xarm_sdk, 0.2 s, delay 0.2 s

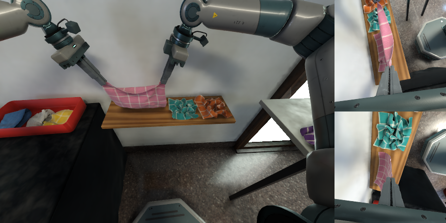R 603 -39 238, 13 34 -93, -99 0 -14, 2. L 622 229 236, 9 -35 -93, -98 13 -14, 2. Base. Head -6 46. Camera 136 -7 524, 69 -7 -72, -10 -100 0
right.set_servo_cartesian([603.0, -38.7, 237.6, -171.4, 19.5, -87.0])
right.set_gripper_position(12)
left.set_servo_cartesian([621.5, 229.1, 236.3, -171.4, -19.6, -100.3])
left.set_gripper_position(13)
base.move(0.0, 0.0, 0.0)
head.move(-5.7, 45.8)

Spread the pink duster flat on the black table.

right.set_servo_cartesian([593.1, -53.5, 290.1, -170.5, 22.0, -89.0])
right.set_gripper_position(0)
left.set_servo_cartesian([608.4, 214.3, 287.9, -170.5, -21.7, -96.0])
left.set_gripper_position(29)
